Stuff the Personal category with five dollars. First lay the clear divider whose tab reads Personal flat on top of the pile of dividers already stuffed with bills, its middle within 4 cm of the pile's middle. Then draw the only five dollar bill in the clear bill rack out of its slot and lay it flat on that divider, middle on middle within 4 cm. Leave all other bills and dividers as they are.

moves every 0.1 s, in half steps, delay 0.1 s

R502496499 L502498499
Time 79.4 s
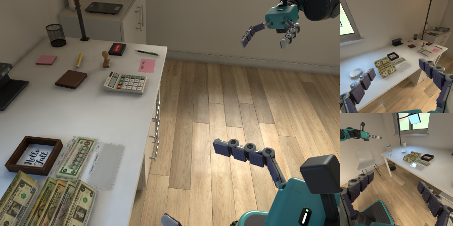C543 R570580410442536427437537568116e633479411 L510570290426534558556484581116e609471264

R502500499 L502500499
R502506499e498510501 L502506499e497510499
R503518496e498522501 L504516498e497522499
R503530496e499534498 L503530496e500534500
R503542496e498546501 L503542496e497546499
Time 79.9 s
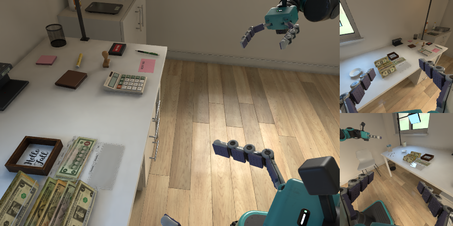C543 R570581410442536427437537568116e632480411 L510571290426534558556484581116e609472264

R502552499e495556504 L501552497e490556498
R502564499e495566507 L502564499e486566498
R502568499e495570507 L502568499e486570498
R502568499e495570507 L502568499e488570499
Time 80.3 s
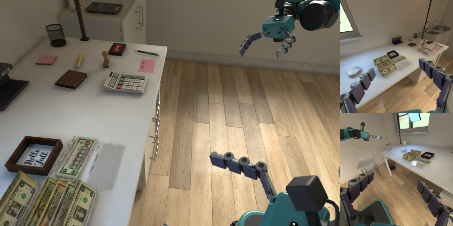C543 R570589410442536427437537568116e632488412 L510579289426534558556484581116e608480264

R502562499e497566504 L502564499e493566499
R502556499e498560501 L502556499e497562499
R501554497e499558498 L502556499e498560501
R501552497e499556498 L501552497e500558500
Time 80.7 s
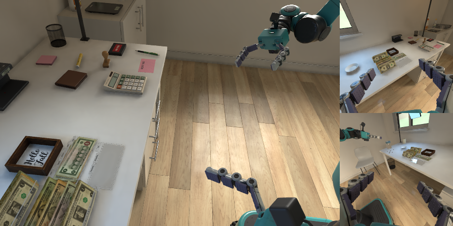C543 R570600410442536427437537568116e632500413 L510591290426534558556484581116e607492264

R503554496e498558501 L503556496e496560500
R504554498e499558498 L503554496e500560500
R504556498e500560500 L504556498e498562501
R502558499e498562501 L502558499e498562501
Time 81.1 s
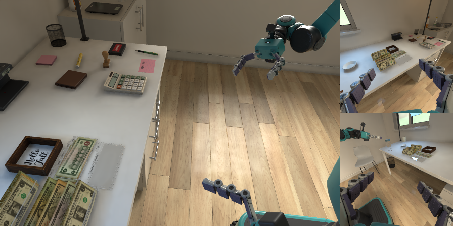C543 R570608410442536427437537568116e632507412 L510599289426534558556484581116e607499264

R502556499e498560501 L502556499e496562500
R502558499e498562501 L502558499e496562500
R501558497e498562501 L502558499e497562499
R502556499e498562501 L502558499e497562499
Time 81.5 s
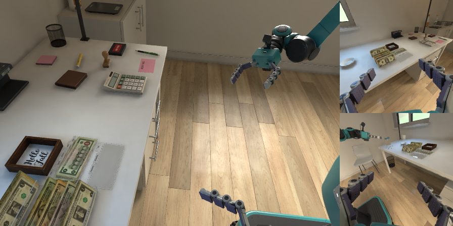C543 R570617410442536427437537568116e632516412 L510608290426534558556484581116e607508264

R502558499e498562501 L501558497e496564500
R502560499e498564501 L501560497e497564499
R501560497e498564501 L501558497e497564499
R501558497e498562501 L502558499e497564499
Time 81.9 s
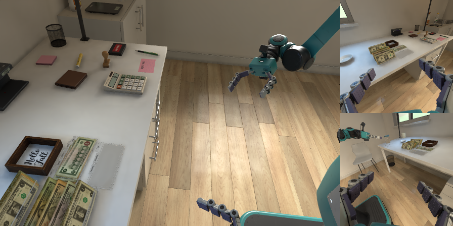C543 R570626410442536427437537568116e632525412 L510617290426534558556484581116e607517264

R501558497e499562498 L502558499e498564501
R502556499e499562498 L502558499e498564501
R502552499e502560495 L502554499e503560501
R502544499e503552492 L502546499e510554502
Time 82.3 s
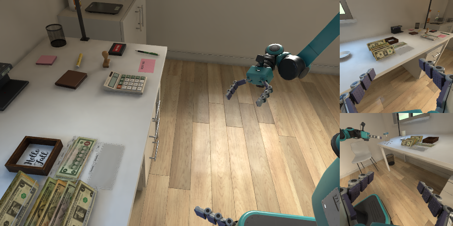C543 R570637410442536427437537568116e632537412 L510628290426534558556484581116e608529264

R502532499e504540494 L504532498e507542501
R502520499e501526497 L504520498e503526501
hold
L501502497
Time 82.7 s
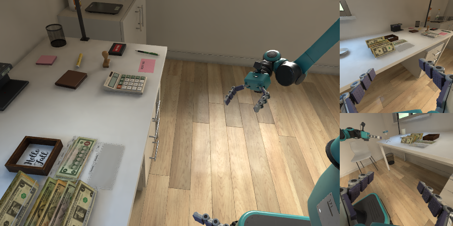C543 R570642410442536427437537568116e633542411 L510633290426534558556484581116e609534265

hold
hold
hold
R465492483505494502500
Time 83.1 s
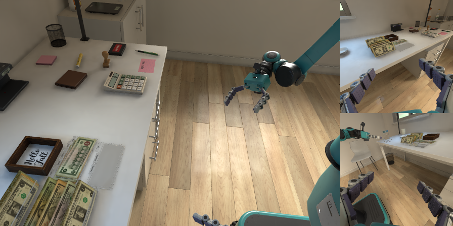C543 R570643410442536427437537568116e633542411 L510633289426534558556484581116e609534264

R428488466510490502496
R396484450515486504500
R383482445517484503494
R380482444517484503500
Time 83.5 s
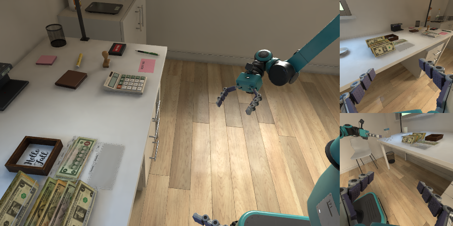C543 R558641404447540425432532566110e627541405 L510633289426534558556484581116e609534264

R378484445518484505500
R378486443516484506500
R378488443516484506496
R378488443516484506500
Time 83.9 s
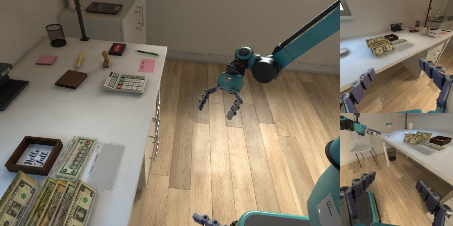C543 R541640397453545424426526562108e622540400 L510633289426534558556484581116e609534264

R378490443516486506500
R378490443518486505500
R378492443518484505496
R375496442518484505500
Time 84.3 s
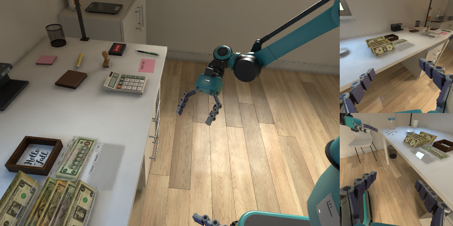C543 R520639388459552425419519556102e612543393 L510633289426534558556484581116e609534264

R370502442518484505500
R365510440518484505500
R361514440518482505497
R357518438519482507500
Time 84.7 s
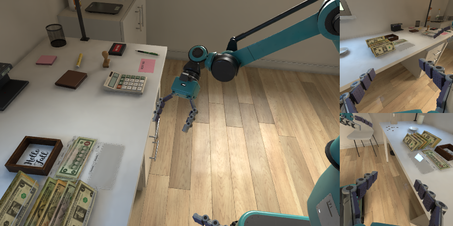C543 R503640380465557426415513551100e605547390 L510633289426534558556484581116e609534264

R357520438520480506500
R360522439520482506500
R363522441519482507497
R373524443518484505500
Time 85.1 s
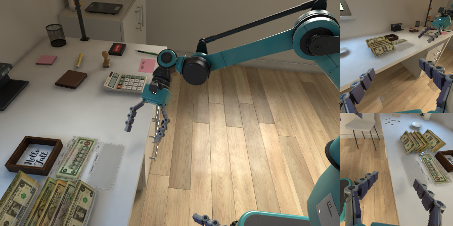C543 R478644370473565429409506541096e589563386 L510633289426534558556484581116e609534264

R383522445516486506500
R397522452513488505500
R415520457512490506500
R442518466
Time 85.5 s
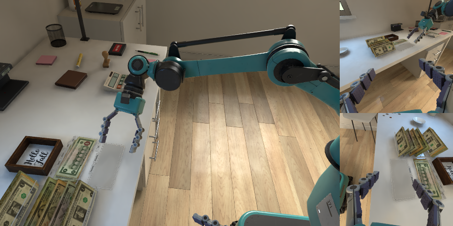C543 R463647363477569432406502534096e580577383 L510633289426534558556484581116e609534264

R466516476
R487510486
hold
hold
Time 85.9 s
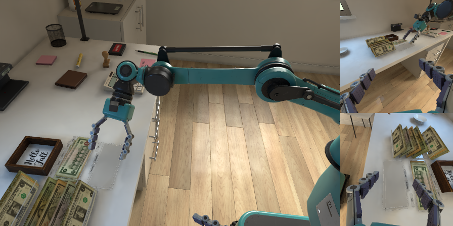C543 R457650359477571433405500532096e575589380 L510633289426534558556484581116e609534264

hold
hold
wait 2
R504494500
hold
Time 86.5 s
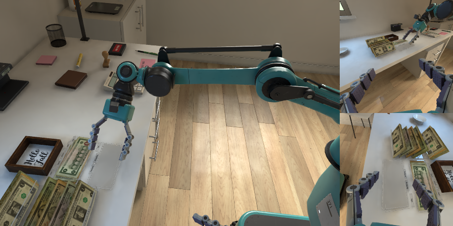C543 R457650359477570433405500533096e575589380 L510633289426534558556484581116e609534264

hold
R503494501
hold
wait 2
R495514480
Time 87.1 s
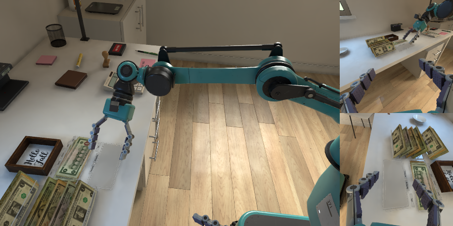C543 R457650359477570433405500533096e576588380 L510633289426534558556484581116e609534264

R491528462
R488538452
R490538456
R494530469
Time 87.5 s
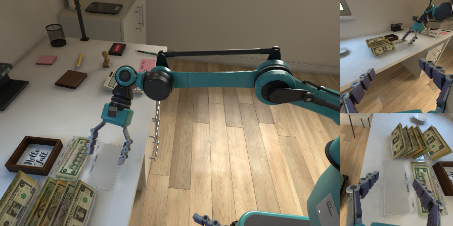C543 R456653355477570433405500532096e575591379 L510633289426534558556484581116e609534264

R496524482
R499516489
R501512493
hold
